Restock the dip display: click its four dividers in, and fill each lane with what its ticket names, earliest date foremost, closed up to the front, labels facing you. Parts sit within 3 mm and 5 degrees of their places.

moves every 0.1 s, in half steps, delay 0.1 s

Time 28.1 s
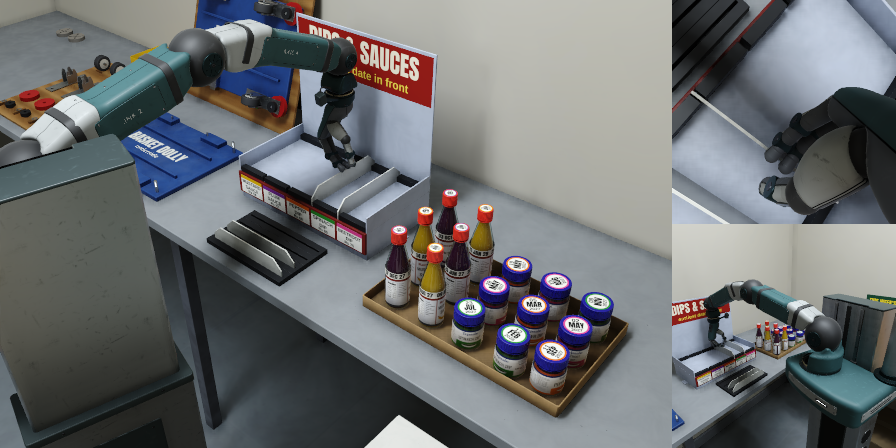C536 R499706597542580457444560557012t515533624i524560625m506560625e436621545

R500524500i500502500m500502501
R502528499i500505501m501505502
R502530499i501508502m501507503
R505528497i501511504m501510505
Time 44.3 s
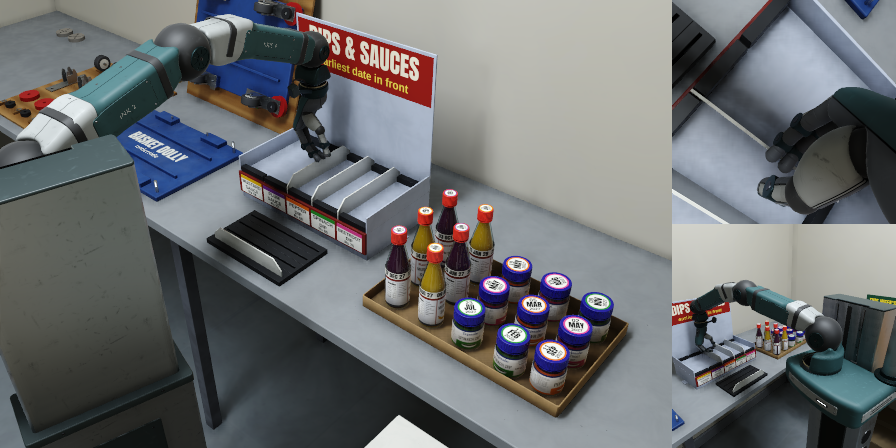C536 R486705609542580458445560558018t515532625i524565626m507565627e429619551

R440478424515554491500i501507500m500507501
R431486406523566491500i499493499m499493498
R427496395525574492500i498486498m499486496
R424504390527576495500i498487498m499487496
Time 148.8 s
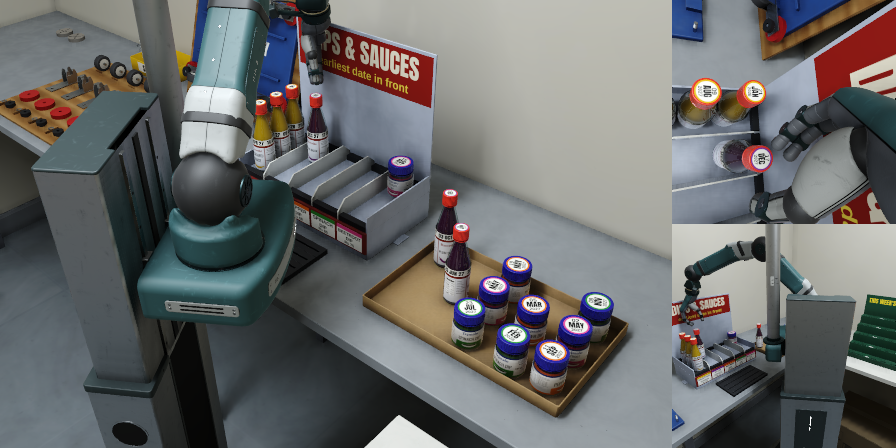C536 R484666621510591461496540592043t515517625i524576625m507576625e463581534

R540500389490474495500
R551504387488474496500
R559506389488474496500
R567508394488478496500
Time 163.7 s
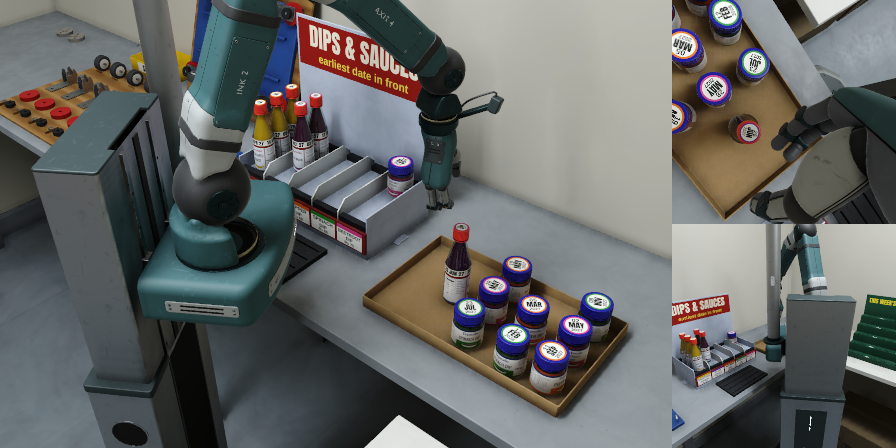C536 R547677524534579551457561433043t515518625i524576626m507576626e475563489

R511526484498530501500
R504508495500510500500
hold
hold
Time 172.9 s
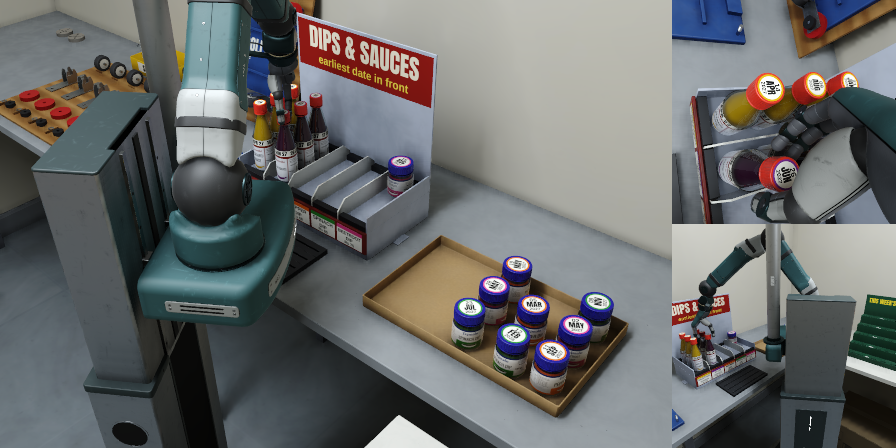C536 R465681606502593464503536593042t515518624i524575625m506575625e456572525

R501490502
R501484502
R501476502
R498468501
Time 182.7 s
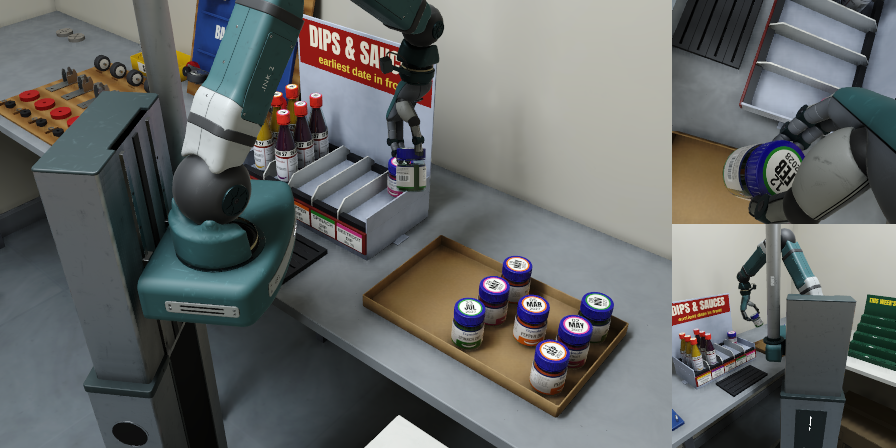C536 R529674554524577441456563564047t515516624i523577625m506578626e480571511

R462504561504410507500
R464504560504410507500
R465506561504410507500
R467510562504410507500
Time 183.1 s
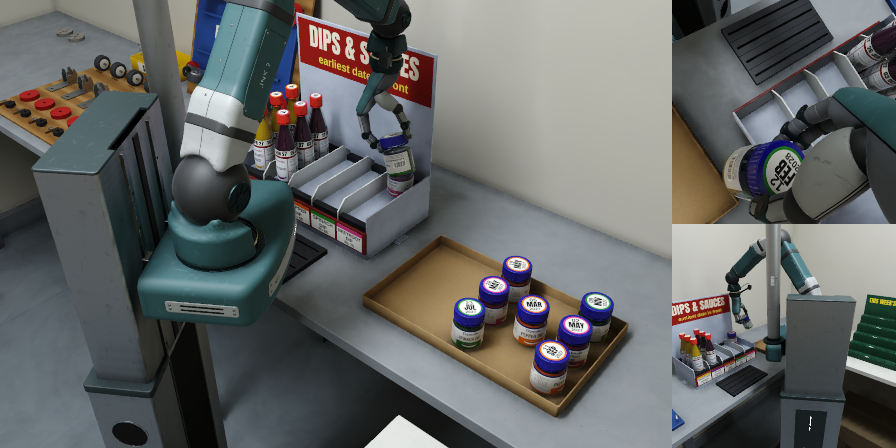C536 R522675569551581470422558524047t515516624i523577625m506578626e476572517

R467514562504410507500
R468518564504410507500
R470522563504410507500
R473530556504416507500
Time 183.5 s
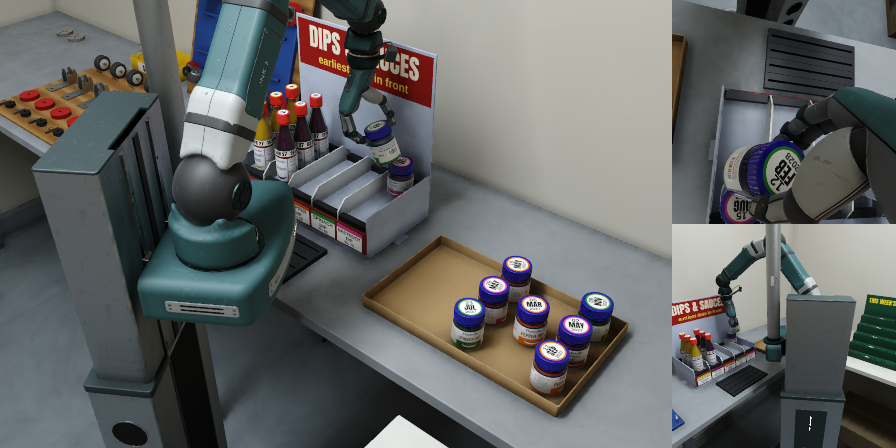C536 R514678584553584509421553471047t515516624i523577625m506578626e473575523

R478534548504426507500
R486536532503440505500
R494534518503456505500
R499522505501476502500
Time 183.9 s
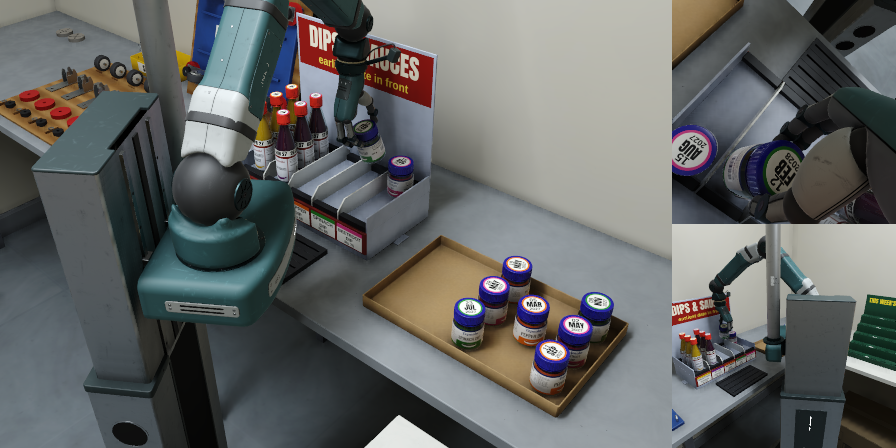C536 R509685596536586536445551434047t515516624i523577625m506578626e473579529

hold
R499498498502498499500t500516497m501488496
hold
hold
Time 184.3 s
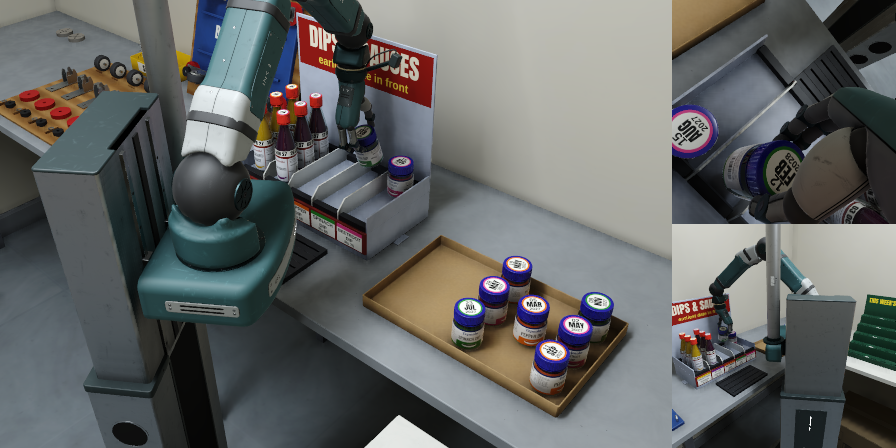C536 R509688597531586541452551429047t515516624i523577625m506578625e473580530

R504516507492502502500
R508532516487502506500
R510538520485502507500
R509534518489502505500
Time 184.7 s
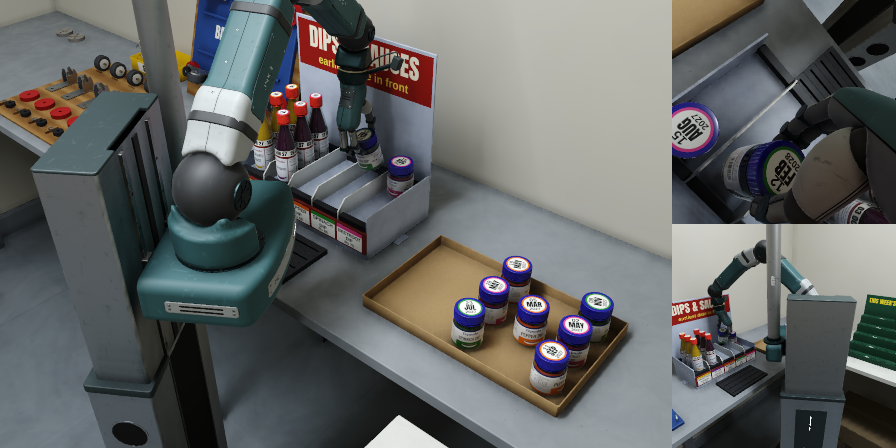C536 R509692598529588537450547427047t514516624i524577625m506578625e475585534

R505532509
R504530502
R503524501500500500500
R502516503
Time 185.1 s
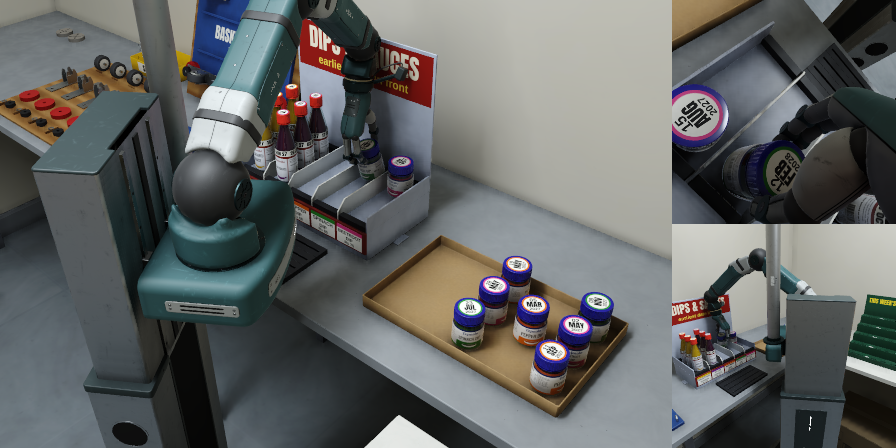C536 R511699601527591531449542425047t514515624i524577625m507578625e477592540

R501510502
R499506498
hold
Rt501517498i500494500
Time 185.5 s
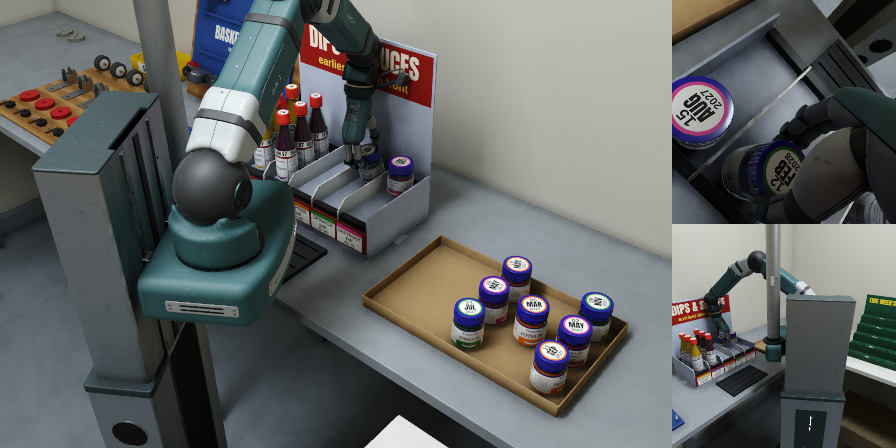C536 R511702601527591531449541425047t514515624i524577625m507578625e478594541

hold
hold
R500500500t501509499i499497499m500494498
Rt500500499i499500500m499500500
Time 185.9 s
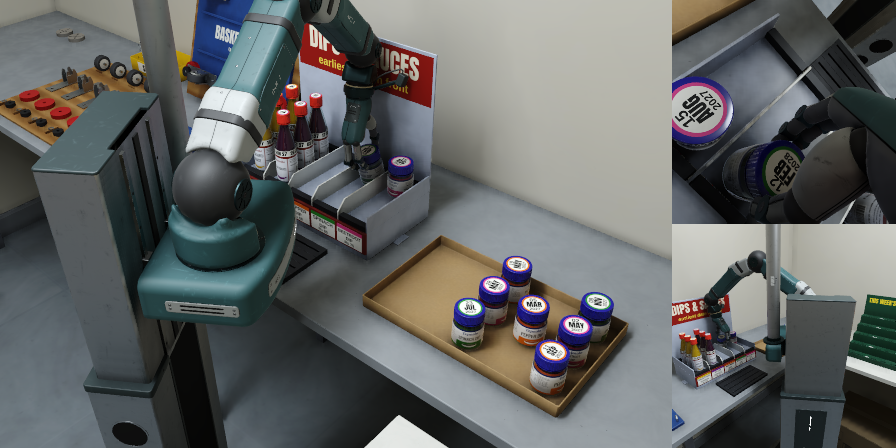C536 R511702601527591531449541425047t514515624i524577625m507578625e478594541

Rt500498500i500502500m500502500
Rt500496500i500504500m500504500
Rt500491500i500511500m500510500
Rt501491500
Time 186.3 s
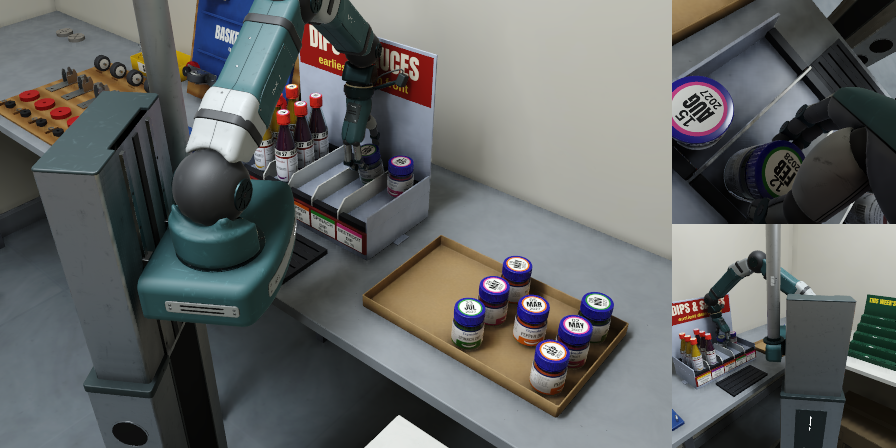C536 R511702601527591531449541425053t514512624i524579625m506580625e478594541

Rt501495500i500506500m500505500
hold
hold
R500496500
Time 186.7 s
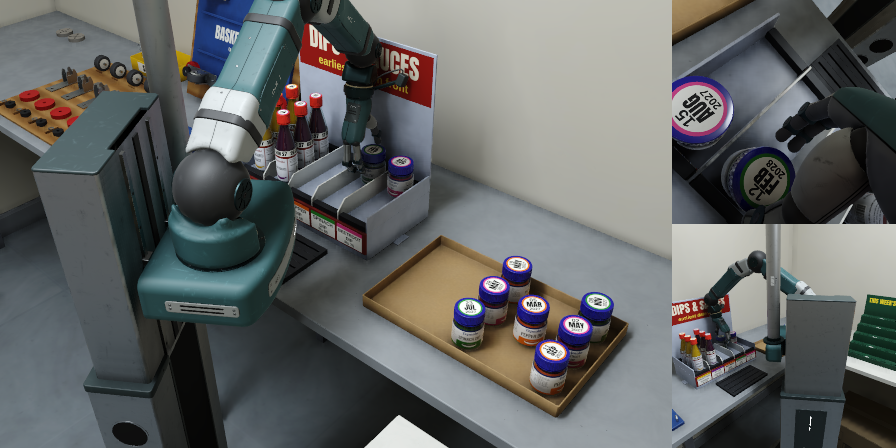C536 R511702601527591531449541425069t515504624i524588625m506588625e478594541

R500490500t500501500
R500486500
R500480500
R500472500
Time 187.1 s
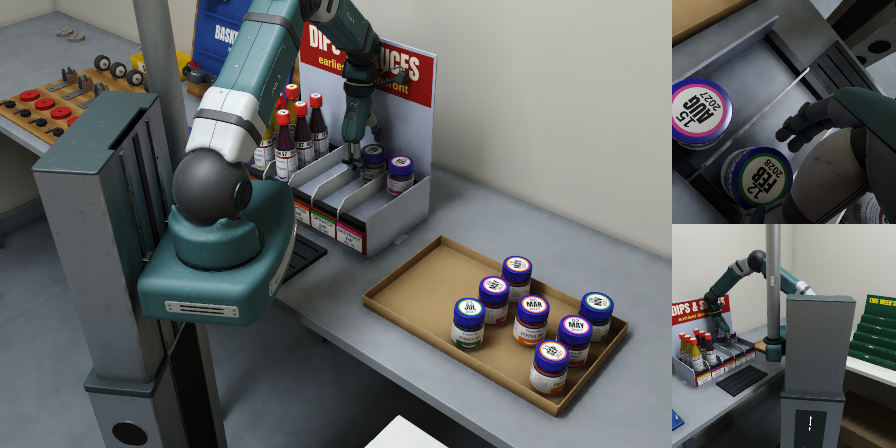C536 R511701601527591531449541425069t515505624i524588625m506588625e478593540

R499458498
R497446495
R505450478499514498500
R521468450500540493500
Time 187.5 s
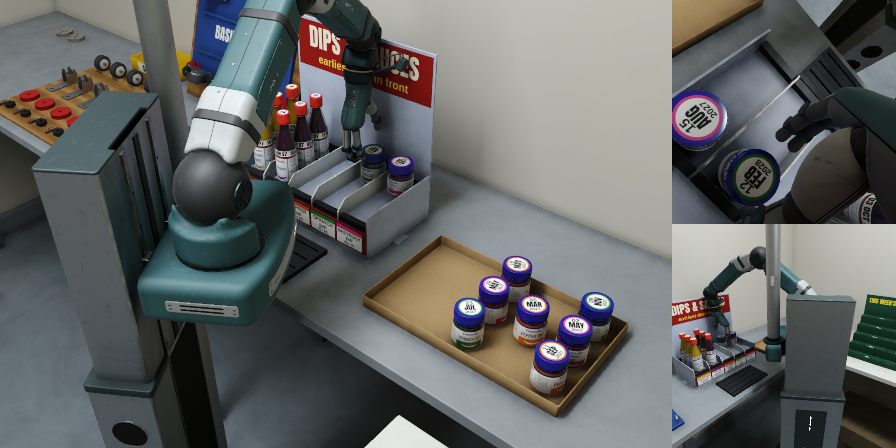C536 R511692601527591532449542425068t515505624i524588625m506588625e476589538

R535486427500564488500
R543496413499578487500
R547500408499584487500
R547502408499588487500
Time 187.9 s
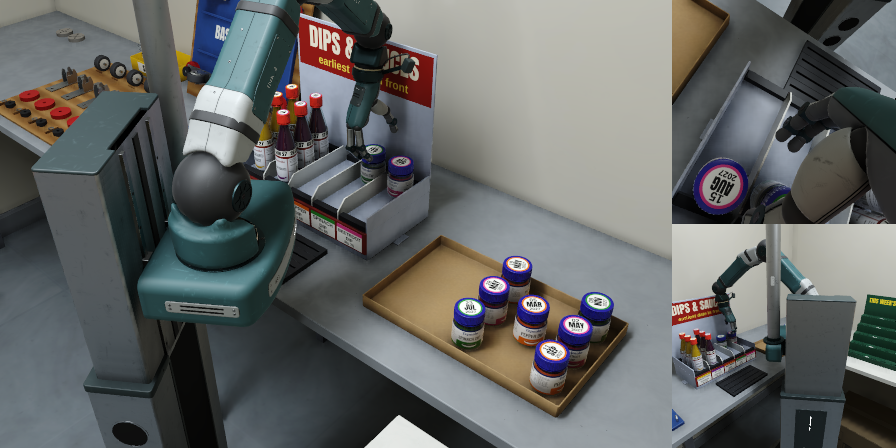C536 R518688586545588516426546452068t515505624i524588625m506588625e478582529

R548504410499588487500
R548504413500588488500
R549504414500588488500
R550504416499586491500
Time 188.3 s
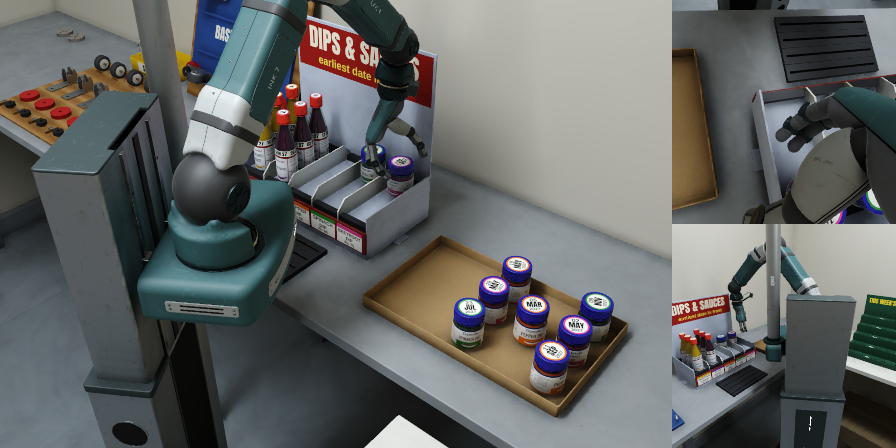C536 R529688565553583483416554505068t515505624i524588625m506588625e482577520

R550502416499586491500
R551502418499588491500
R549504419500588493500
R549504419500588493500
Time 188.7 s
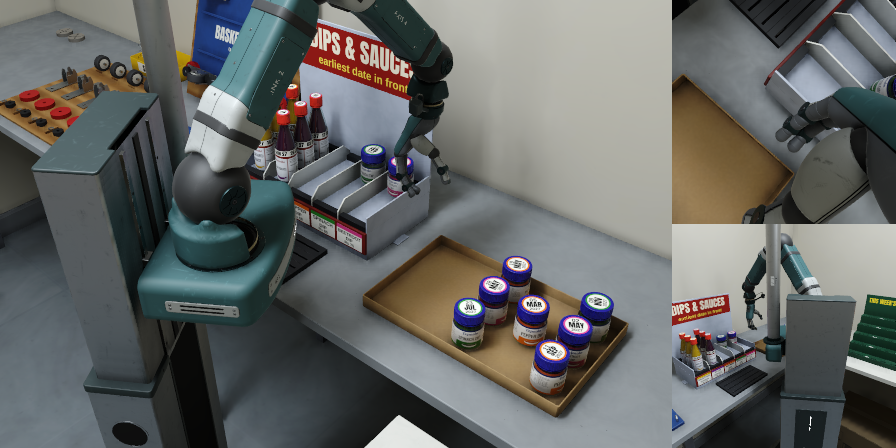C536 R540689546537580452440560553068t515505624i524588625m506588625e488575512

R551504418500588493500
R551504415500586493500
R551504415500586493500
R551504415502588492500
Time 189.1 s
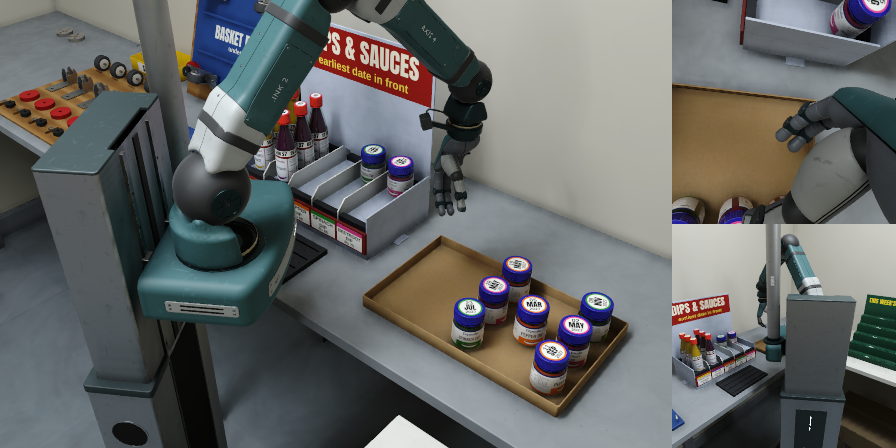C536 R549690527504579438488562578068t515505624i524588625m506588625e495575503

R551506415503588493500
R550506413501586495500
R551506411501586495500
R550506409503586493500
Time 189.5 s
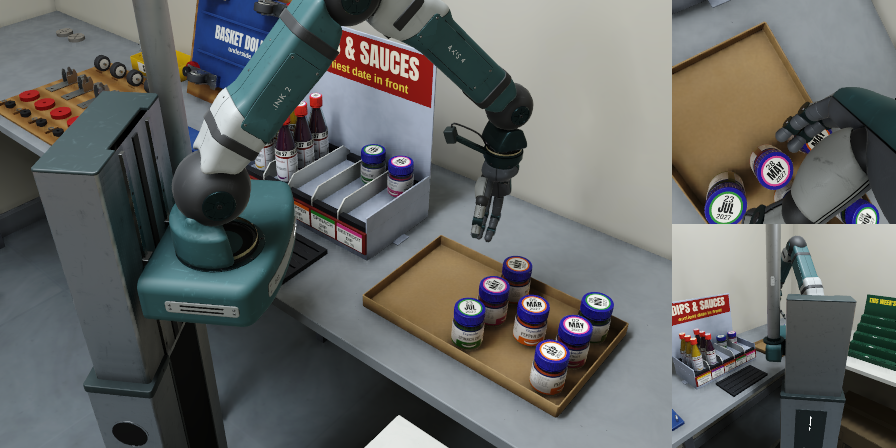C536 R559691509469580448541560569068t515505624i524588625m506588625e501577494

R549508407503586493500
R548510405503586493500
R548512405505588492500
R545514405505588492500
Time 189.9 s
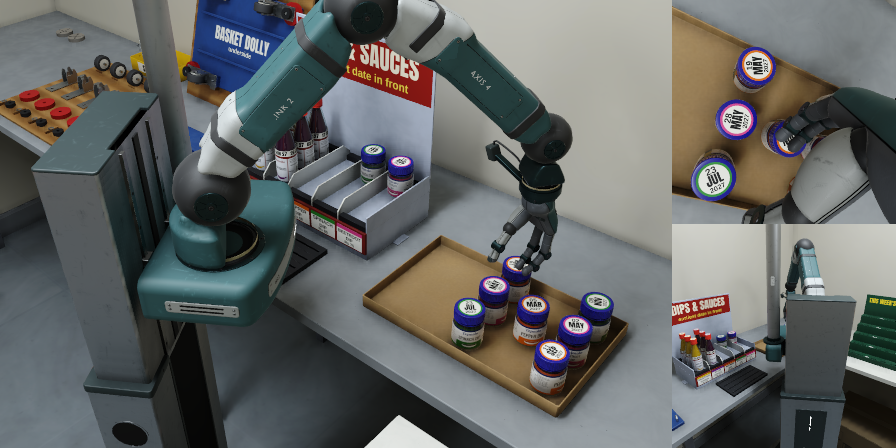C536 R569693490448582478577557530068t515505624i524588625m506588625e506579483

R545516405505584492500
R543522409505580492500
R536528420505572492500
R525534438503560493500
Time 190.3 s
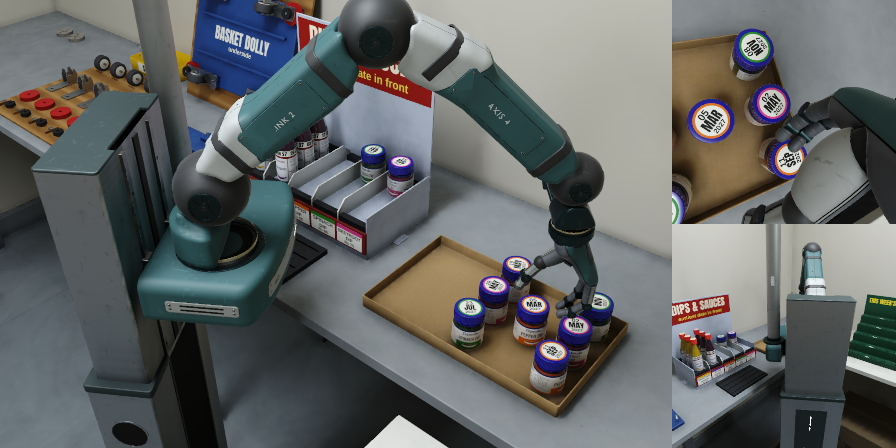C536 R579697472450585515583553479068t515505624i524588625m506588625e510583472

R516530460502540496500
R507516484501518497500
hold
R498498501
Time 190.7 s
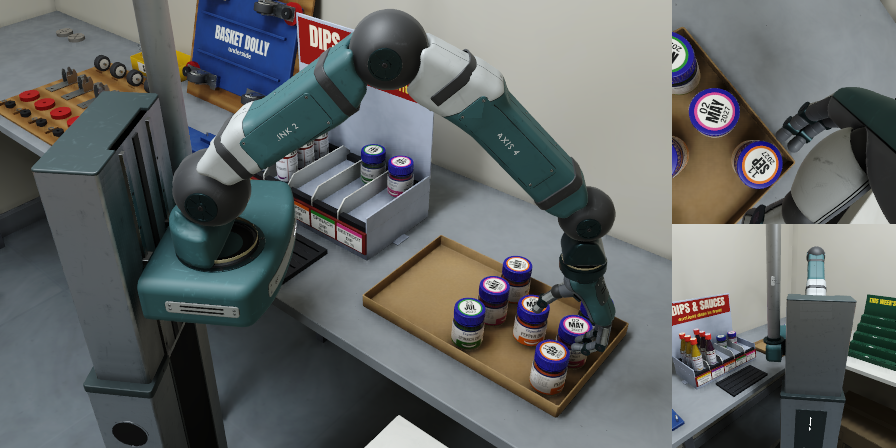C536 R583703463459586531573551455068t515505624i524588625m506588625e513587467

hold
hold
R502532499500500500500t500498500i500502500m500502500
R502562499500502500500
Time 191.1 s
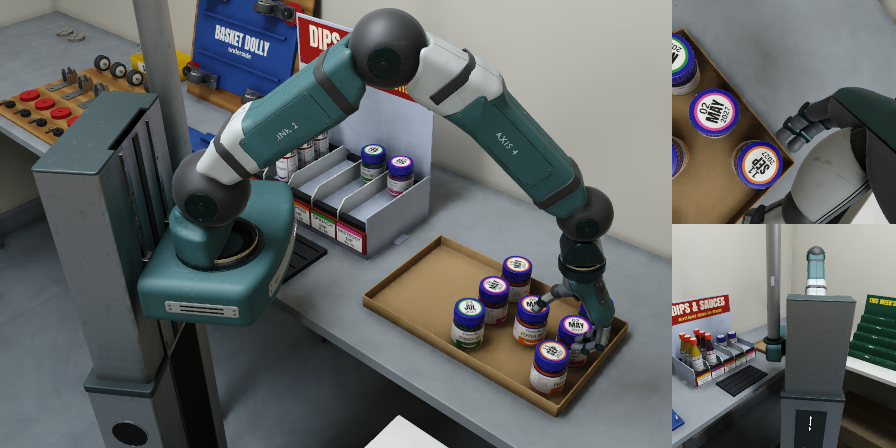C536 R583702463460586531574551456068t515505624i524588625m506588625e513587467

R502574499
R499568498
R497554499
R498538501
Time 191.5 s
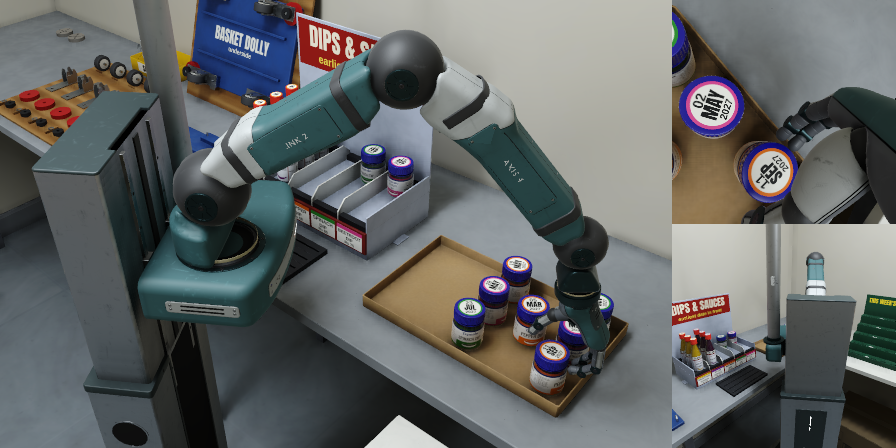C536 R583716463460586532573551455072t515503624i524590625m506590625e519594466

R500520500
hold
hold
hold
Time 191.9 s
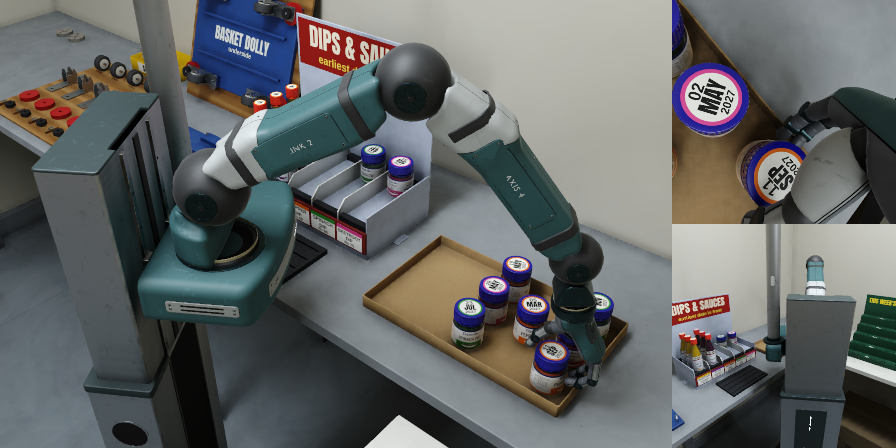C536 R583722463460586532573551455072t515503624i524590625m506590625e521598466

Rt500507500i500495500m500495500
hold
R500500500i500495500m500495500
Rt500500501i500495500m500495500
Rt500504500i500499500m500499500
Rt501513500i499496500m500496500
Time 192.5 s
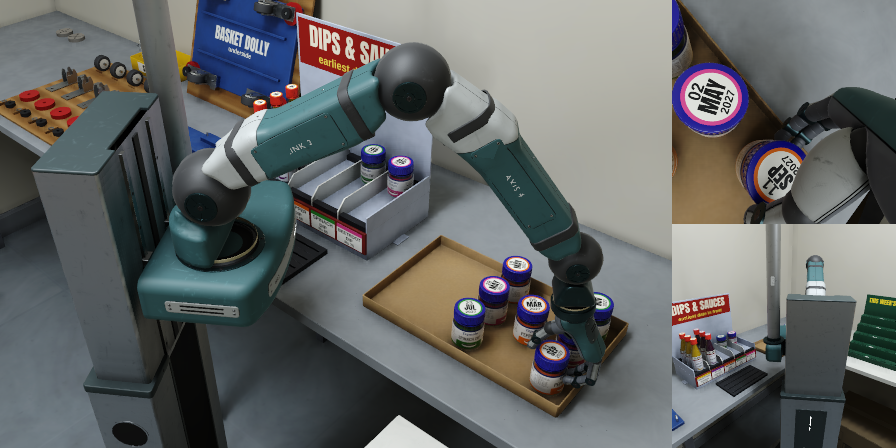C536 R583722463460586532573551455063t515507624i524585625m506585625e521598466

Rt501521498i499494500m500494499
Rt501520498i499492500m500492499
Rt501519498i499490499m500490498
R500500500i499489499m500489498
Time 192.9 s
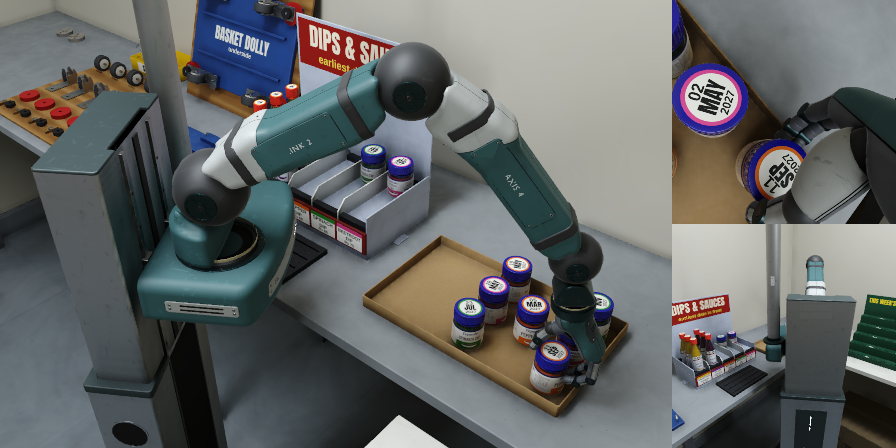C536 R583721463460586532574551455059t515511624i524585626m506585625e521597466

R502494499
R503486498
R505480497
R505474497t501518497i499490499m500488498
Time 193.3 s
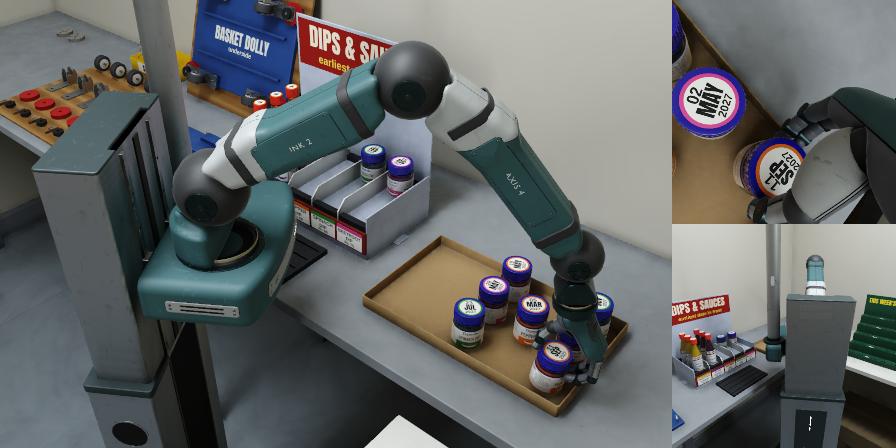C536 R583720463460586531574550455053t515514624i524582625m506583625e520597466

R504456500499492503500t501516497i499489499m500489498
R503428505498478504500
R494404520498460504500
R481390542496440505500
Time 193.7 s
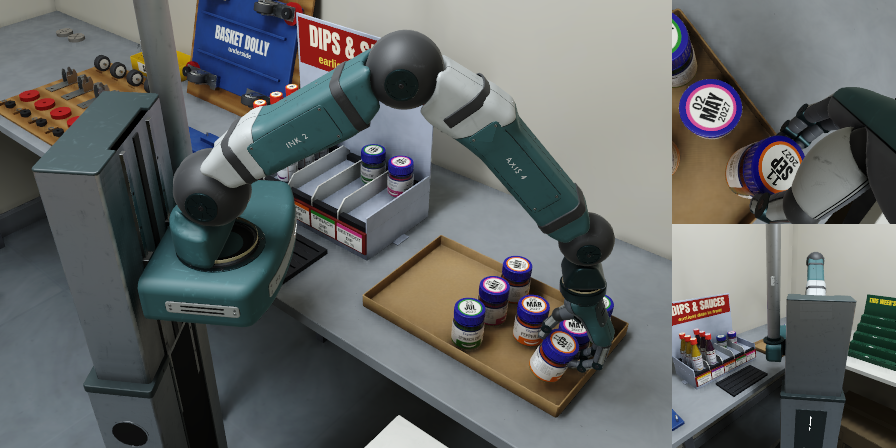C536 R584710463457586528576551460048t515517624i524580625m506580625e517592467

R468392564494426506500
R458402582495418508500
R450416596495414508500
R444430604495412508500
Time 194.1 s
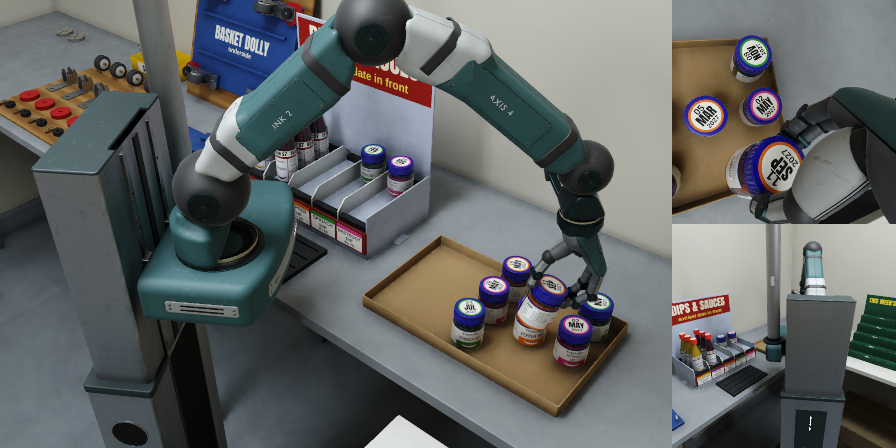C536 R578688474447585499585553500048t515517624i524580625m506579625e507580474

R438440610495410508500
R435450612497408507500
R434458610497408507500
R431464610497408507500
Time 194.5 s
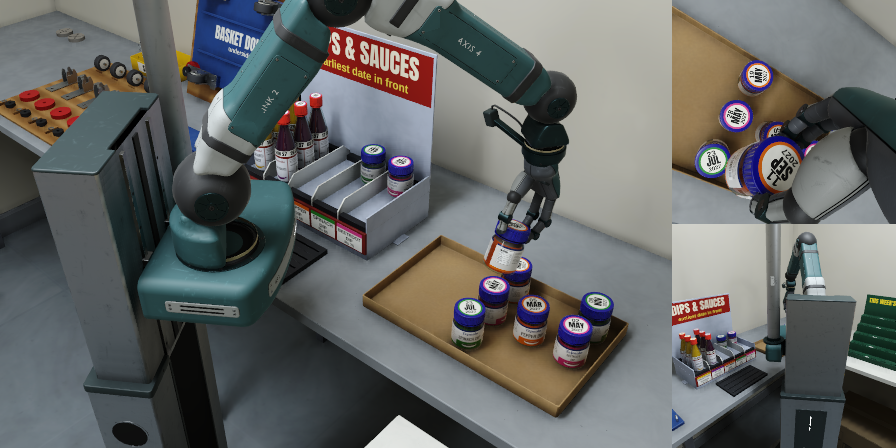C536 R565675495456582463565557550047t515517624i524580625m506579625e496572485

R431470610497408507500
R430476608497408507500
R431480605497408507500
R430484604497406507500
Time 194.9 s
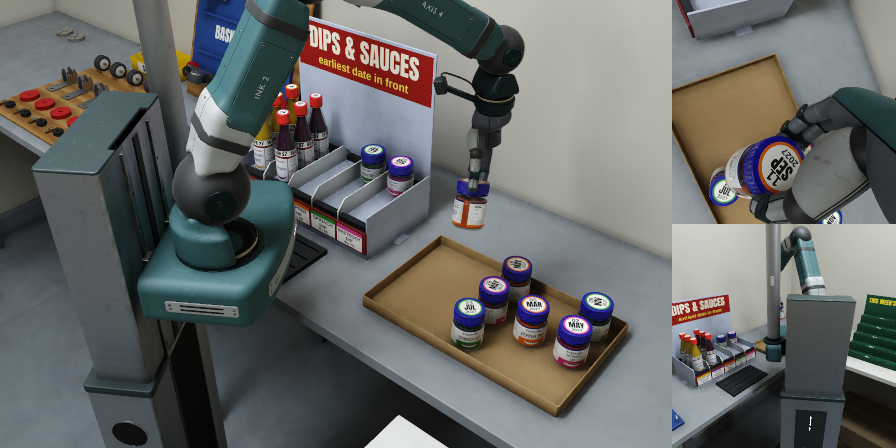C536 R552668517487580441517560578047t515517624i524580625m506579625e486567493

R429486602497408507500
R429490602497408507500
R431494603498408508500
R430496601498408508500
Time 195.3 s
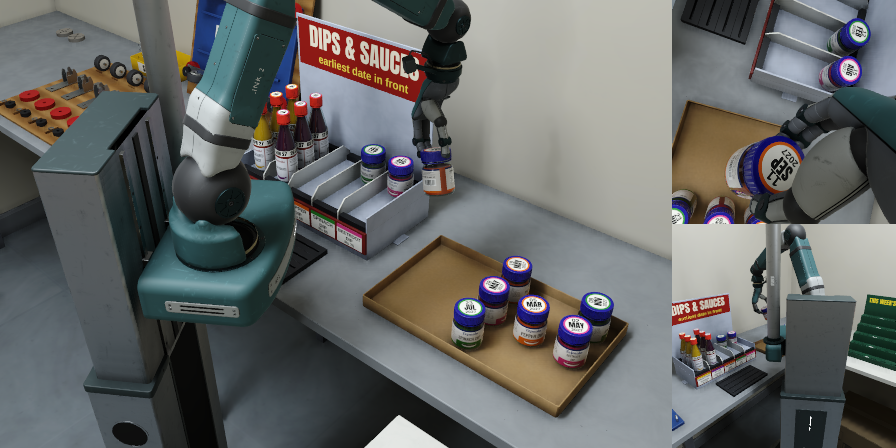C536 R538665539524579444461561569047t515517624i524580625m506579625e478566501

R430500601500406507500
R431504603500406507500
R432508604498408508500
R432514604499410510500
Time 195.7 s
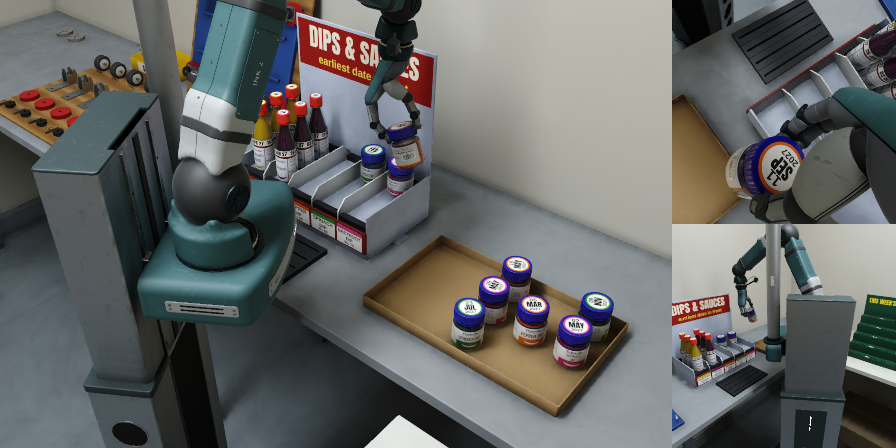C536 R524665562551581470423558527047t515517624i524580625m506579625e473568509

R434518603499412510500
R436522602499414510500t500517497m500491499
R439530600499416510500
R444540600500418512500
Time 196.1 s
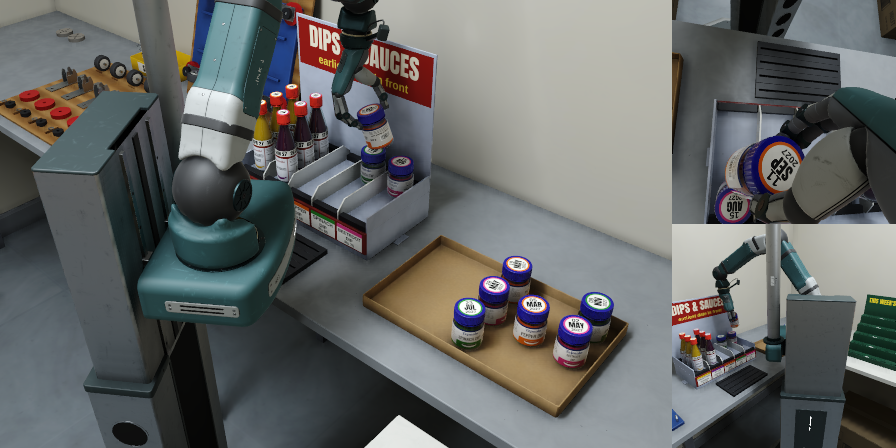C536 R510668586553585504419552473047t515517624i524580625m506579625e470573522

R447550591500424512500
R456560578499432510500
R469562556499444510500
R484558531500458507500
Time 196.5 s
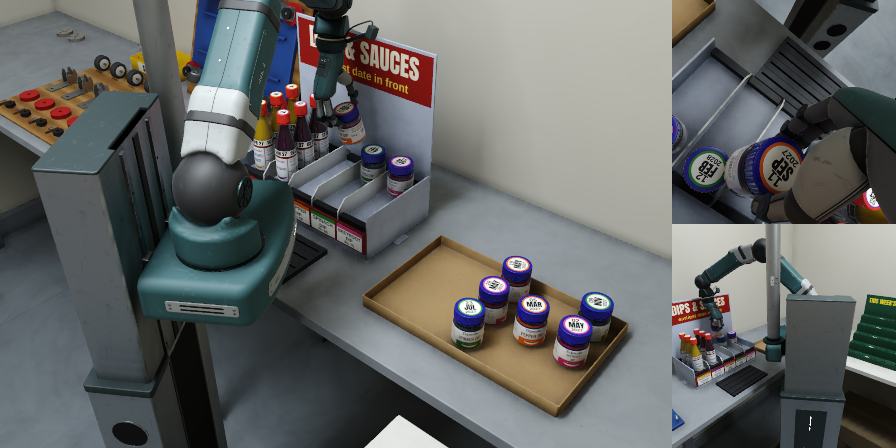C536 R498679606536589529442546432047t514517624i524580625m506579625e468584536

R494542513500476504500
R499518503501490502500
hold
R501498497
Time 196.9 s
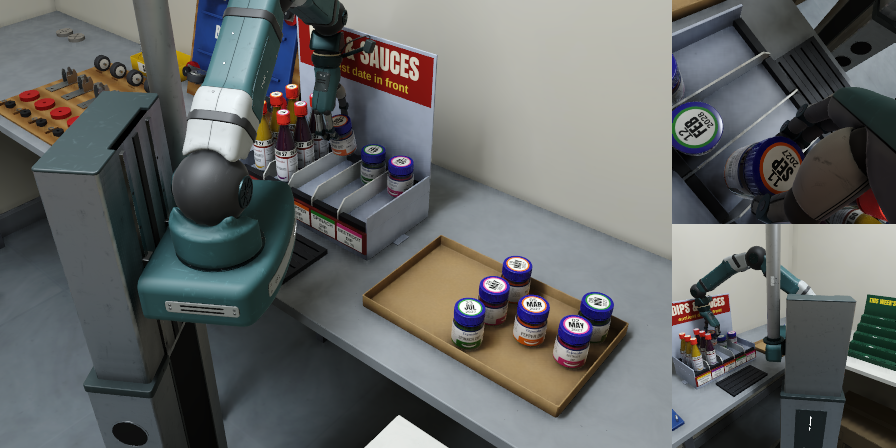C536 R495689611526590535456543421047t514517624i524580625m506579625e468590541

hold
R501506502500504500500t503517497
R504522507497508499500
R505534511495512499500
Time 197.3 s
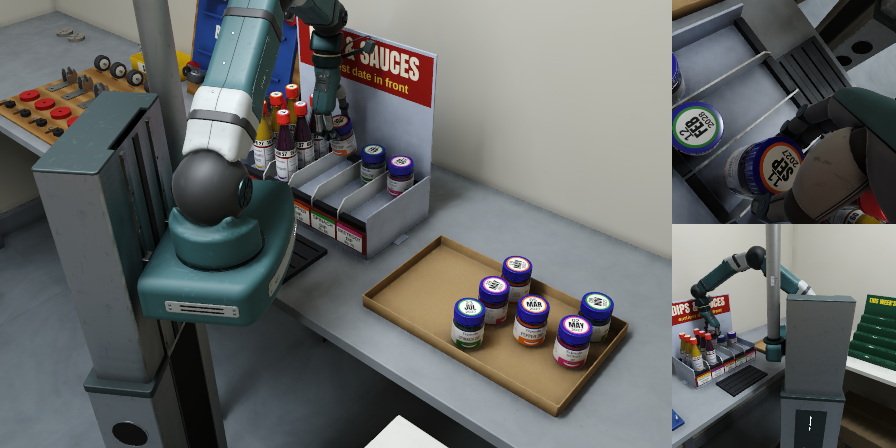C536 R495689611526590535456543422047t514517624i524580625m506579625e469590541

R505536511495514499500
R503534510497510499500
R503532505
R503526501500502500500
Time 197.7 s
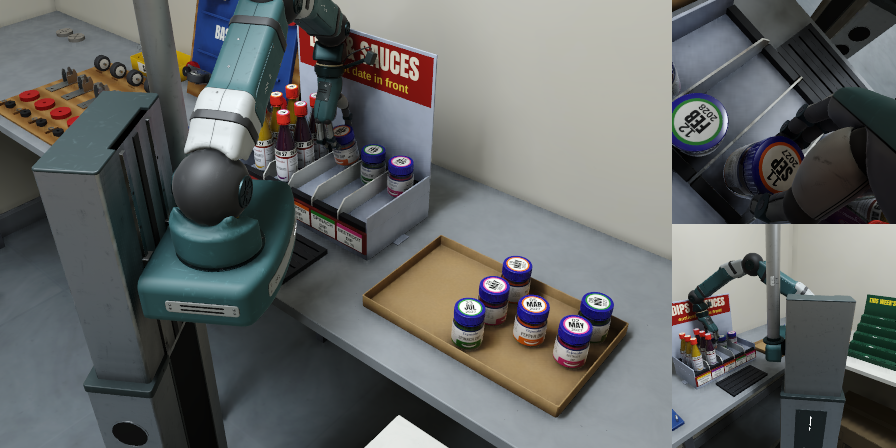C536 R497697614530591529449541424047t515517624i524580625m506579625e470597546

R503518501
R501512502
R500508500
R499504498
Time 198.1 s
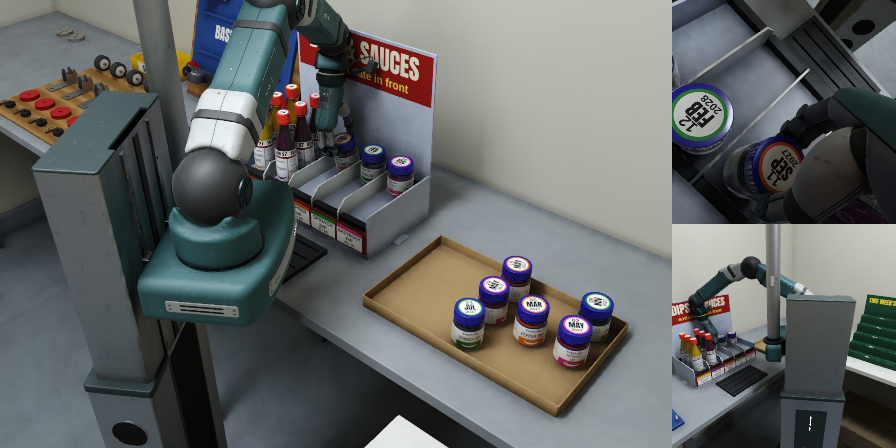C536 R497702614530591529449541424047t515517624i524580625m506579625e471600548

hold
hold
R500500500t500509499i500495500m500495499
Rt499500500i500499500m500499500
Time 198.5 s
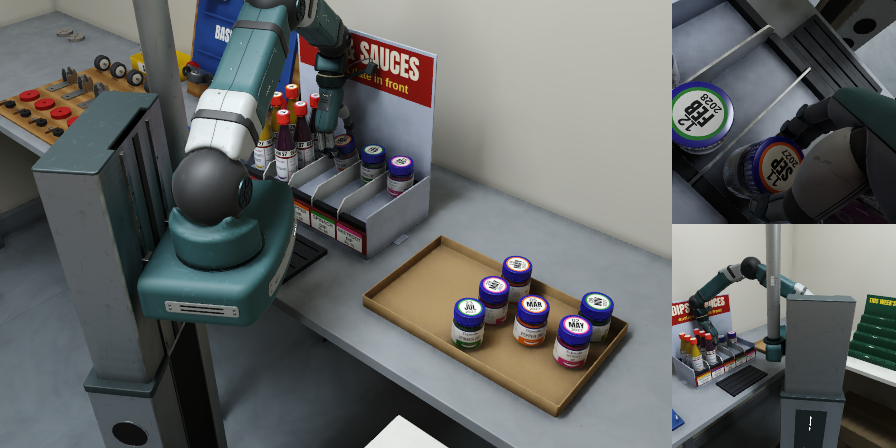C536 R497702614530591529449541424047t515517624i524580625m506579625e471600548

Rt500498500i500502500m500502500
Rt500496500i500504500m500505500
Rt500490500i500510500m500510500
Rt500489500i500508500m500508500
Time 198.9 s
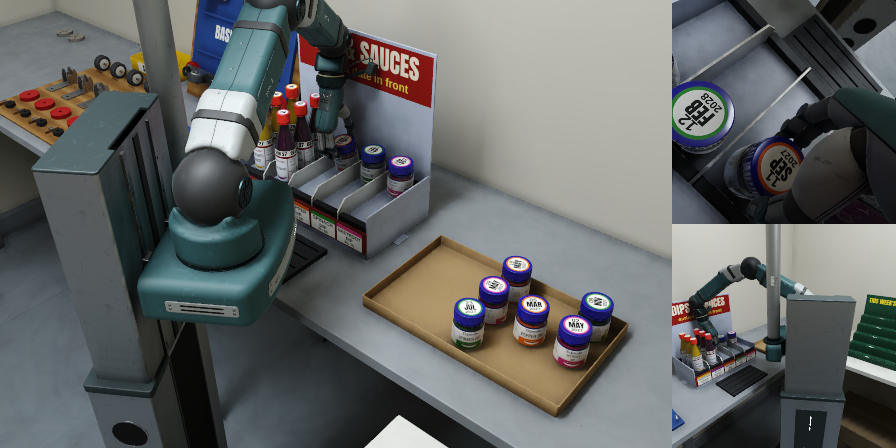C536 R497702614530591529449541424055t515513624i524583625m506583625e471601548

Rt500494500i500504500m500504500
hold
R500498500
R500496500
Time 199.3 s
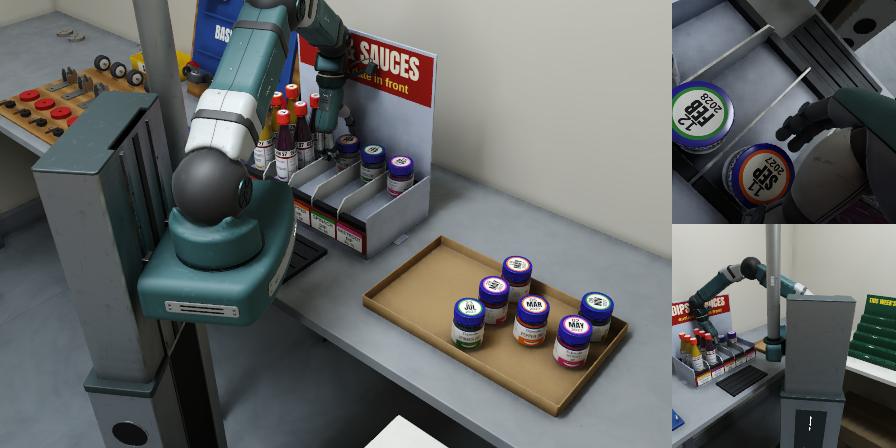C536 R497702614530591529449541424069t515505624i524589626m506589625e471600548

R500492500
R500486500
R500478500
R500470500
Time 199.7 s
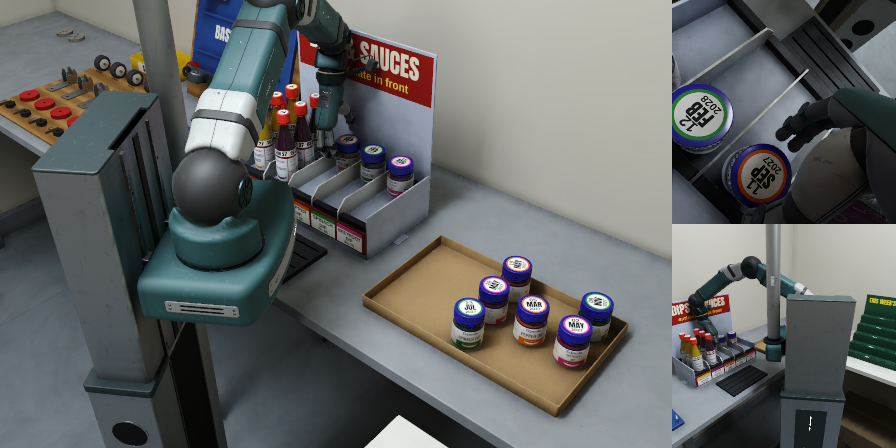C536 R497700614530591529449541424069t515505624i524589626m506589625e471600548

R498460497
R497446495
R509446480501514497500
R532454460502540492500
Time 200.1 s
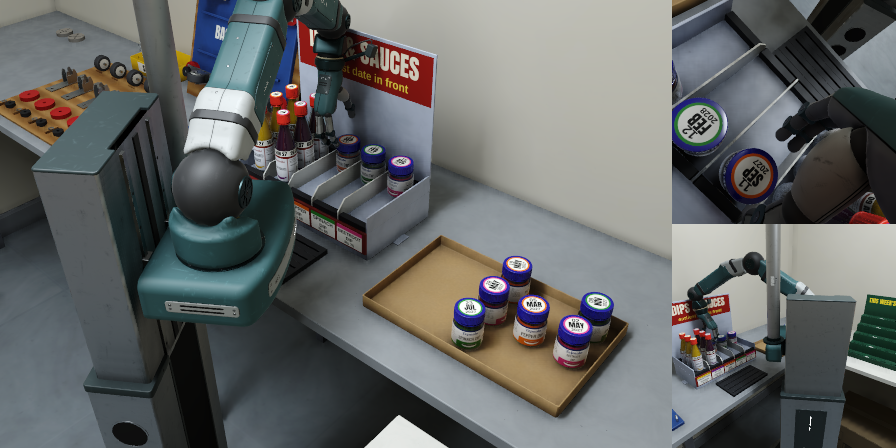C536 R497690613531591529448541425069t515505624i524589626m506589625e470595545

R552468440502564487500
R563480427502580485500
R570492422502586485500
R570496422503588486500
